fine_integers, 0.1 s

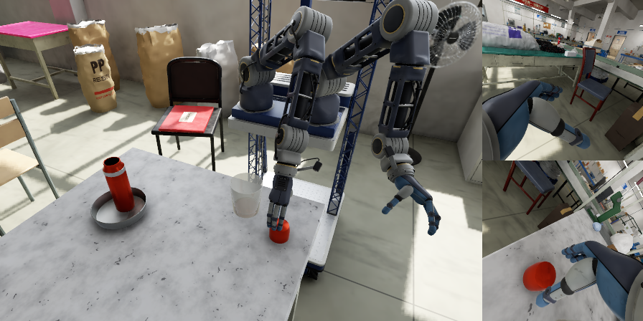R 699 162 88, 0 0 -100, 100 10 0, 81, tips 12 -9 104, 18 87 105, 3 90 106, -10 87 102. L 666 462 172, 85 -15 -50, -17 -98 0, 81, tips 13 12 103, 18 -91 104, 3 -90 105, -10 -91 102. Camera 1279 317 690, -74 -36 -57, -43 90 -1
69891,16203,8836,-21078,-23290,4,8060,1246,-947,10355,1771,8662,10495,330,8955,10557,-1021,8742,10179,66556,46216,17160,26346,-2304,15246,8060,1265,1181,10264,1785,-9051,10368,335,-9035,10505,-1049,-9129,10154

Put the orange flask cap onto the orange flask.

69976,16259,7372,-21078,-23289,10,7867,1225,-653,10420,1770,8428,10599,381,8759,10559,-1027,8567,10175,66595,46239,17156,26350,-2311,15255,8060,1267,1194,10328,1778,-9060,10397,335,-8963,10471,-1058,-9109,10123
